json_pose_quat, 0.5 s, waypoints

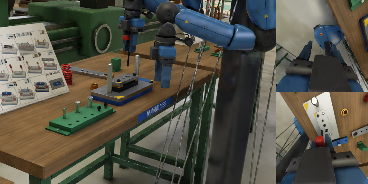R 288 -174 196, 2 0 -100, 46 -89 1, 22. L 284 136 154, 0 0 -100, -14 -99 0, 65. Base. Camera 863 1323 529, -37 -88 -30, -93 36 7
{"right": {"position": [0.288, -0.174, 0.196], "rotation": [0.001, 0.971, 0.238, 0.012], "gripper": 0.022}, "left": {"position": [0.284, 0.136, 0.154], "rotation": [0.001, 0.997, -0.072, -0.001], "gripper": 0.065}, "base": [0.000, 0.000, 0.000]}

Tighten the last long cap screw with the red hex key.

{"right": {"position": [0.255, -0.198, 0.190], "rotation": [0.005, 0.784, 0.621, 0.002], "gripper": 0.000}}
